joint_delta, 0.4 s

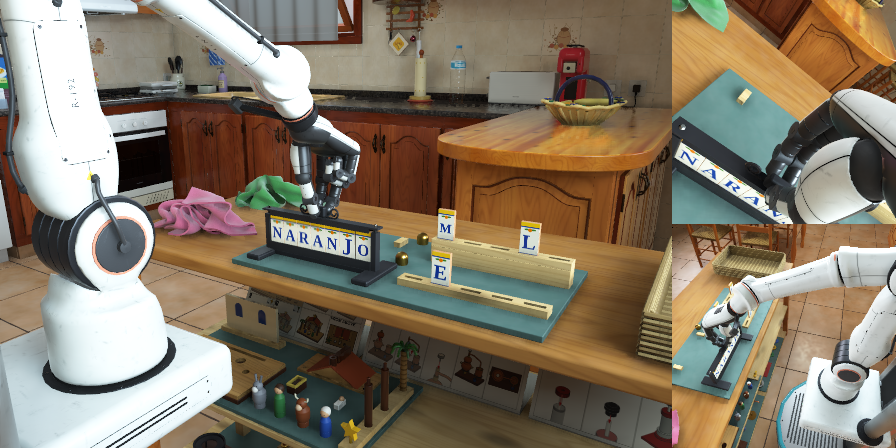R joints 5 -10 130 2 27 -20, 545 -6 132, 1 -1 -100, 100 2 0, 7, tips 21 52 176, 33 80 178, 9 80 178, -14 60 80, -31 60 72. Torso joints 395. Camera -351 -650 425, 79 54 -29, 56 -83 -1

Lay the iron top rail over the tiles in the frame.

R497502508493482519493t501519493i498491497m499489495r500502499l501500500
